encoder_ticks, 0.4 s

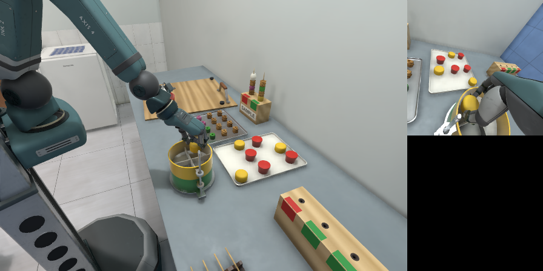R joints 52 19 131 -6 22, 377 -356 969, 20 11 -97, 36 -93 -4, 20, tips 15 22 124, 15 71 125, 6 44 70. Torso joints 665. Base. Camera 38 -767 1382, 55 60 -58, 73 -69 -2
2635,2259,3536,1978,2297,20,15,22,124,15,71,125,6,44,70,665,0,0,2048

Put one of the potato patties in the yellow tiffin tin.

2634,2295,3538,1938,2297,17,15,24,124,15,69,125,6,44,70,665,0,0,2048
